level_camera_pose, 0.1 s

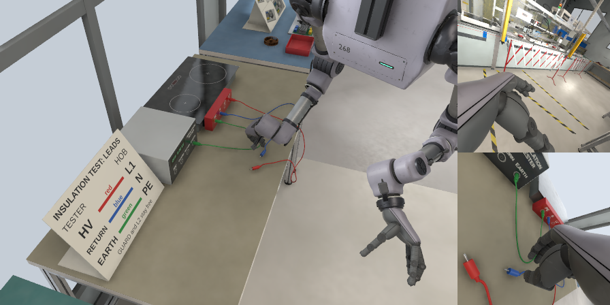R 125 1077 1200, 34 91 25, -65 4 76, 22, tips 15 29 124, 22 65 126, 5 65 125, -11 40 66, -27 38 60. L 376 827 486, -52 55 -65, -81 -9 58, 96, tips 15 12 123, 26 -105 124, 5 -106 125, -16 -106 122, -40 -102 103. Base. Camera 1158, 0 69 73, 100 0 0
R531769550534591525435504576022t500500500i500500500m500500500r500500500l500500500 L594707372448555435419491558096t500500500i500500500m500500500r500500500l500500500 B500500500

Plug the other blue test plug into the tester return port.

R533771551525595519430504571022m500501500
